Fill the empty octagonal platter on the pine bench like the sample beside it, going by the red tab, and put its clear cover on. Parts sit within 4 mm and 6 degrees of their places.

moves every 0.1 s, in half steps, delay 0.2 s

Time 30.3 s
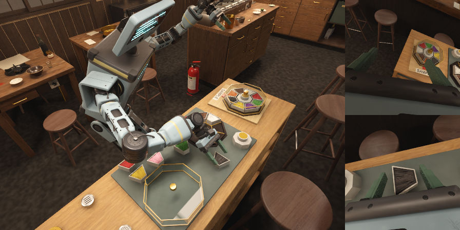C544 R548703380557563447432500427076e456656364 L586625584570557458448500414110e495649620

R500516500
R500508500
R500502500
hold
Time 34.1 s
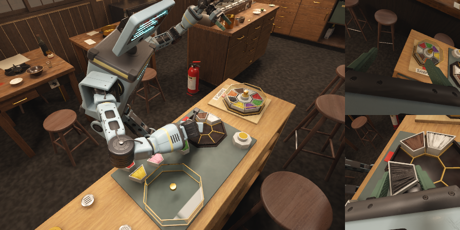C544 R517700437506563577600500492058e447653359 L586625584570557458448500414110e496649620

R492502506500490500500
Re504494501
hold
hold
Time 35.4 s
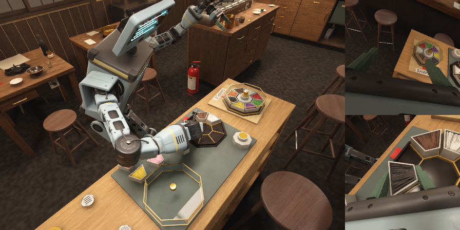C544 R515706439499563577600500501058e450655360 L586625584570557458448500414110e496649620

R500502500
R500502500
hold
hold
R500500500
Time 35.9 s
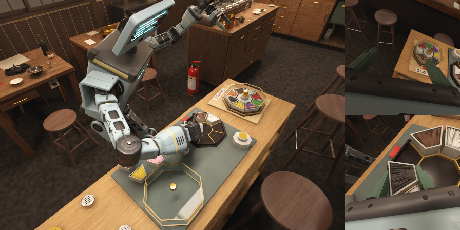C544 R515707439499563577600500501058e450656360 L586625584570557458448500414110e496649620

hold
hold
hold
R500500500500500500510
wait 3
R500496500
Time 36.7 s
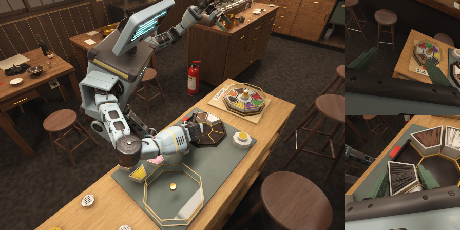C544 R515707439499563577600500501068e450656360 L586625584570557458448500414110e496649620

R500490500
R500474500
R500452500
R493444494499502502500
R481456485498506501500
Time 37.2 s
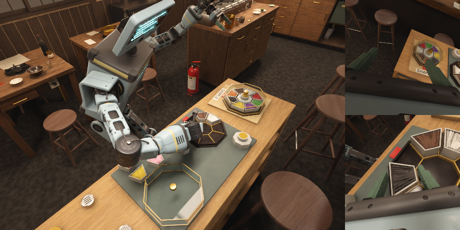C544 R515703439499563577600500501068e449654360 L586625584570557458448500414110e496649620

R461476469496512499508
R436490452494518498500
R415498437492524500500
R403502427491528502500
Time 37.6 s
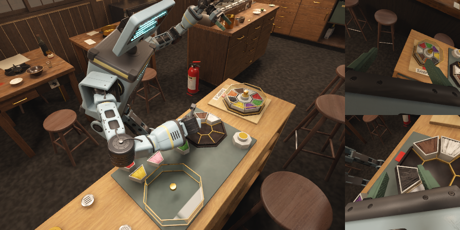C544 R509695434504565576600500495076e437650355 L586625584570557458448500414110e496649620

R400502424491530502500
R400502424491528504500
R400502424491528504500
R398504422491528504500e340486535
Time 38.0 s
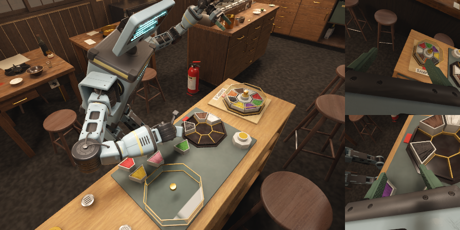C544 R488695419519570569597500474076e404646351 L586625584570557458448500414110e496649620

R398506422490528506500e346490551
R398508422490530506500e350492568
R398510422490530506500
R398512422490528506500
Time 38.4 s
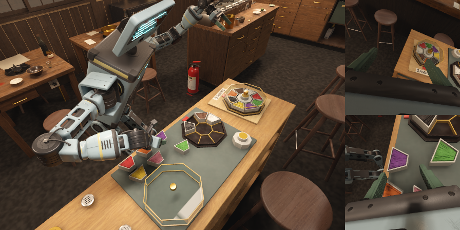C544 R466696402531575559589500454076e370644362 L586624584570557458448500414110e495649620

R404508425492526506500
R418510435494524507500e429490574
R437508450495518505500e452498558
R464506472497510503500
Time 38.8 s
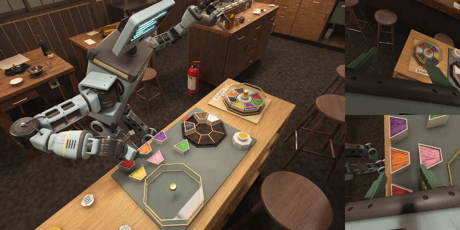C544 R445698387539580546577500436076e348640380 L586624584570557458448500414110e496649620

R483504485498504501500
R495502495
hold
hold
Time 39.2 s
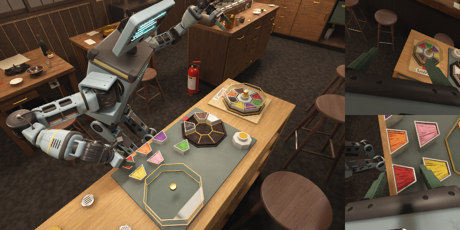C544 R438699381541581542572499431076e345640385 L586625584570557458448500414110e496649620

R500510500
R500522500500502500500
R500530500
R500532500
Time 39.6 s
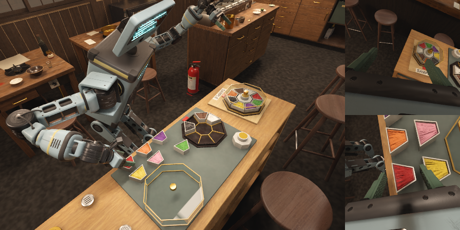C544 R438701381541581542572499431076e345640384 L586625584570557458448500414110e496649620

R500530500
R500526500
R500518500
R500510500
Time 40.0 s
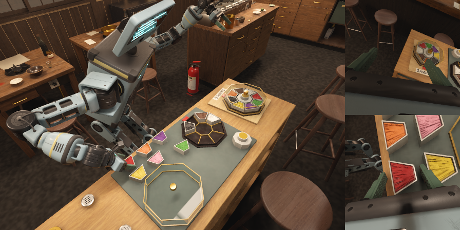C544 R437707381541581542572499430076e346641383 L586625584570557458448500414110e496649620

hold
hold
R500500500501500498474
hold
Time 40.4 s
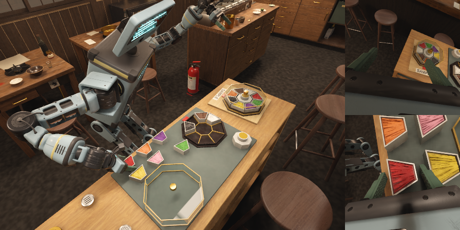C544 R438709381541581542572499430076e346641383 L586625584570557458448500414110e496649620

hold
hold
hold
hold
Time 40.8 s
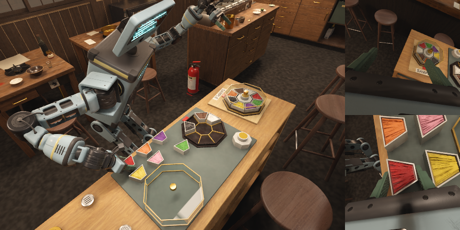C544 R438709381542581542572499430058e346641383 L586625584570557458448500414110e496649620

R500492500
R502482501500500500490e497502503
R514460502500504500500e498498501
R532440504500510500500e506494493
R568434509501520502500e527488468
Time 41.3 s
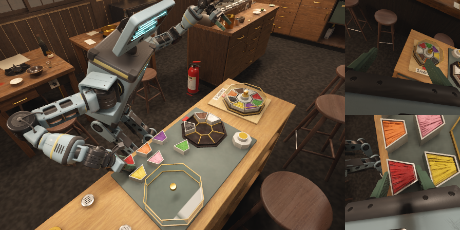C544 R439705381542581541571499429058e345641383 L586624584570557458448500414110e495649620

R600438514502530501500e552488445
R620458517500534500500e573488428
R626478516501538498500e589492422
R625492518501538498500e605486422
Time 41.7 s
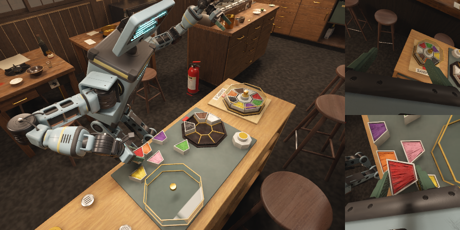C544 R458693384548581532556500417058e355638373 L586624584570557458448500414110e496649620

R619498519501538498500
R617500518501538498500
R619498519501540498500
R623500520500542500500
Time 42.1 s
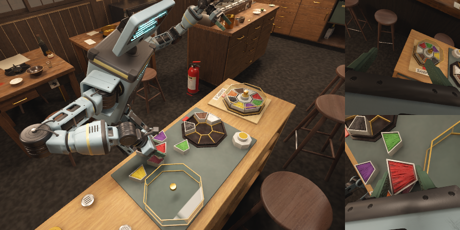C544 R484692387556581518531500405058e379639357 L586625584570557458448500414110e496649620

R622500522500544500500
R622500524498548499500
R615498528499548498500e665538508
R606498530499548498500e657530524
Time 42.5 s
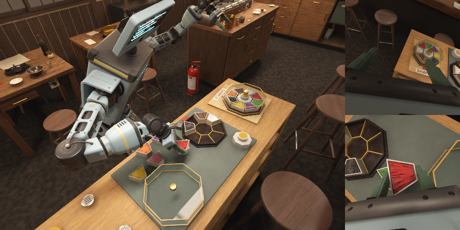C544 R510692392558581500500500400058e413649351 L586625584570557458448500414110e496649620

R598498530498548499500
R589500532500546500500
R580500535500546500500e624512557
R571502537500546500500e614500563
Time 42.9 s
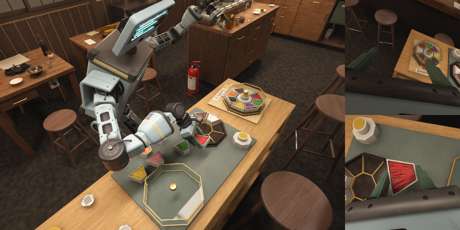C544 R531691399555581480466500406058e445655358 L586625584570557458448500414110e496649620

R560502538498546499500e604498570
R551504542498546499500
R544506547500546500500
R537508547500546500500e576496580
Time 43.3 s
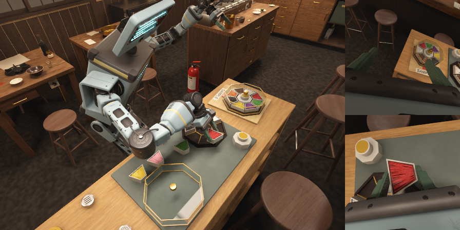C544 R545692407545581462436500423058e468656373 L586624584570557458448500414110e495649620

R531506549500546500500e568478580
R524506552500544500500e561468582
R517506554500544500500e553464582
R513508555500546500500e548468587
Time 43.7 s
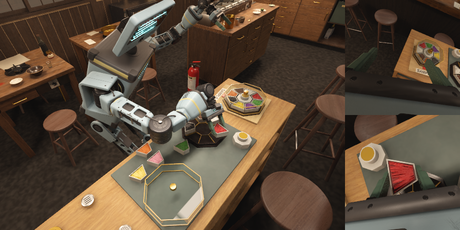C544 R552694418530581449414500450058e483652391 L586624584570557458448500414110e496649620

R508508556500546500500e542470592
R506506555500544500500e534474592
R501506550500538500500e524480581
R500506541500530500500e516488566
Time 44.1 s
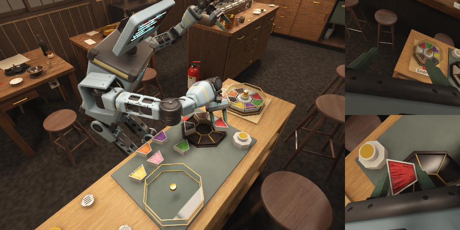C544 R554695430511581442402500482058e492646410 L586625584570557458448500414110e496649620

R502504525500520500500e509490546
R501502513500510500500e506492526
R501500504e502494509
Re501500502
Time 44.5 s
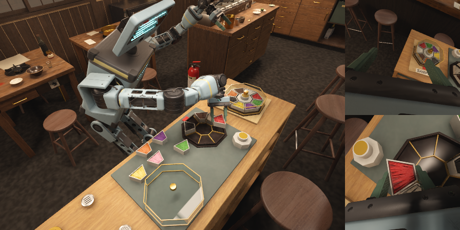C544 R554696436501580441400500498058e494644421 L586625584570557458448500414110e496649620

hold
hold
R501508498501500498500
R499514498e501496498
